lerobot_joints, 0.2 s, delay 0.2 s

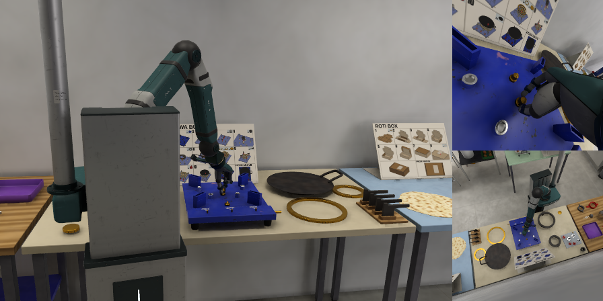R joints 55 40 126 -23 0, 349 -390 885, 0 0 -100, 57 -82 0, 9, tips 10 30 124, 22 62 126, 6 45 69. Torso joints 708. Base. Camera -1115 63 1464, 92 -29 -26, -29 -96 3
{"j1.pos": 55.2, "j2.pos": 40.1, "j3.pos": 125.6, "j4.pos": -22.8, "j5.pos": -0.1, "grip.pos": 9, "thumb_x.pos": 10.3, "thumb_y.pos": 30.0, "thumb_z.pos": 124.3, "index_x.pos": 21.8, "index_y.pos": 61.8, "index_z.pos": 125.7, "middle_x.pos": 6.1, "middle_y.pos": 45.4, "middle_z.pos": 69.0, "t1.pos": 708.1, "forward.pos": 0.0, "left.pos": 0.0, "turn_left.pos": 0.0}

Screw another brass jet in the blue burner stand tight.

{"j1.pos": 55.2, "j2.pos": 40.1, "j3.pos": 125.6, "j4.pos": -22.8, "j5.pos": -0.1, "grip.pos": 0, "thumb_x.pos": 14.0, "thumb_y.pos": 47.9, "thumb_z.pos": 122.0, "index_x.pos": 21.6, "index_y.pos": 42.6, "index_z.pos": 121.3, "middle_x.pos": 6.1, "middle_y.pos": 45.3, "middle_z.pos": 68.1, "t1.pos": 708.2, "forward.pos": 0.0, "left.pos": 0.0, "turn_left.pos": 0.0}
